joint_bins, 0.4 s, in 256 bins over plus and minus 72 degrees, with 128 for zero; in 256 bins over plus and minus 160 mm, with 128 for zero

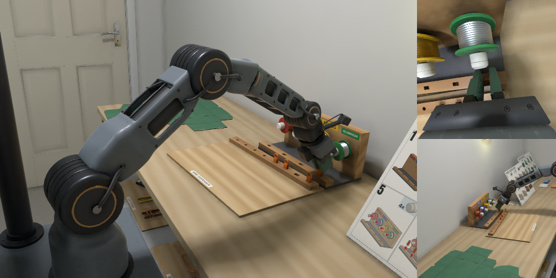R joints -10 46 74 -7 28 -167, 709 103 861, 53 3 -85, 4 -100 -2, 15. Torso joints 402. Base. Camera -4 -639 1314, 40 84 -37, 90 -43 2

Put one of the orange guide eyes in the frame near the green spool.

128 129 128 128 127 128 0 128 128 128 128
